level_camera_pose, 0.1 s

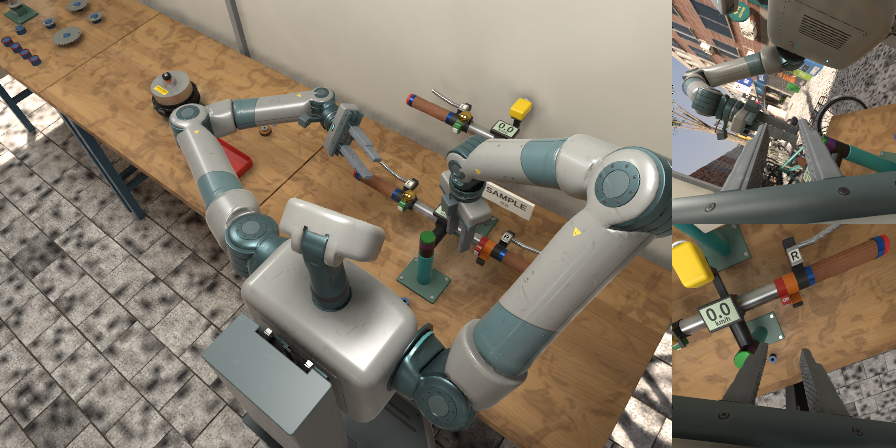R 181 1000 645, 0 100 0, 34 -1 -94, 44. L -6 942 818, 46 -2 -89, -44 86 -25, 40. Base. Camera 1279, -8 82 57, 100 9 0
R545750411500600500534499406044 L499736454546498411456586475040 B500500500

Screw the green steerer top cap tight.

R555752404500600499552499415044 L498736455546498411456586475040
